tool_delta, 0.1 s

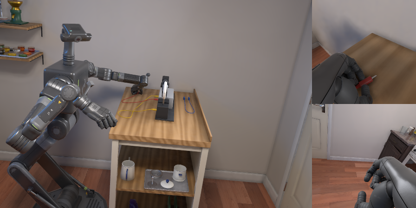R -154 569 1180, 35 91 23, 85 -20 -49, 11, tips 18 28 106, 18 66 108, 6 43 75, -10 40 66, -21 39 60. L -74 816 2383, 24 86 44, 88 0 -47, 3, tips 18 -33 106, 18 -58 108, 7 -43 74, -10 -40 66, -22 -39 60. Base. Camera 812, 3 35 94, 100 -9 0

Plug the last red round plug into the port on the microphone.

R500500500500500500499t500500500i500501500m500500500r500500500l500500500 L499501502500500500498t502484490i503515490m500500498r500500497l501500498 B500500500
